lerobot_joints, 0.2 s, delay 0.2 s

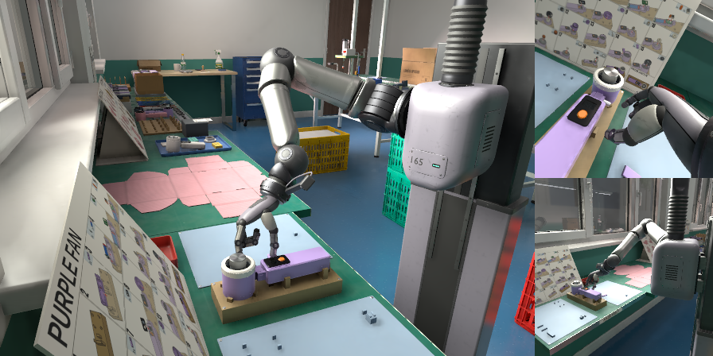R joints 126 48 32 125 36 42 -42, 496 -115 61, 16 42 -89, 92 -40 -2, 30, tips 12 11 105, 13 72 105, 5 37 62, -8 34 55. Torso joints 663. Base. Camera 879 379 448, -59 -73 -35, -78 63 1
{"j1.pos": 126.1, "j2.pos": 47.9, "j3.pos": 31.7, "j4.pos": 125.2, "j5.pos": 35.9, "j6.pos": 41.8, "j7.pos": -42.1, "grip.pos": 37, "thumb_x.pos": 12.2, "thumb_y.pos": 11.4, "thumb_z.pos": 104.5, "index_x.pos": 12.8, "index_y.pos": 71.7, "index_z.pos": 105.1, "middle_x.pos": 5.3, "middle_y.pos": 36.7, "middle_z.pos": 62.1, "ring_x.pos": -8.1, "ring_y.pos": 33.6, "ring_z.pos": 55.4, "t1.pos": 662.5, "forward.pos": 0.0, "left.pos": 0.0, "turn_left.pos": 0.0}

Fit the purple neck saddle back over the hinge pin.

{"j1.pos": 126.3, "j2.pos": 41.3, "j3.pos": 35.4, "j4.pos": 126.8, "j5.pos": 51.6, "j6.pos": 58.1, "j7.pos": -32.9, "grip.pos": 37, "thumb_x.pos": 12.3, "thumb_y.pos": 10.6, "thumb_z.pos": 104.5, "index_x.pos": 12.7, "index_y.pos": 68.4, "index_z.pos": 105.3, "middle_x.pos": 5.3, "middle_y.pos": 36.4, "middle_z.pos": 61.8, "ring_x.pos": -8.0, "ring_y.pos": 33.7, "ring_z.pos": 54.6, "t1.pos": 663.3, "forward.pos": 0.0, "left.pos": 0.0, "turn_left.pos": 0.0}
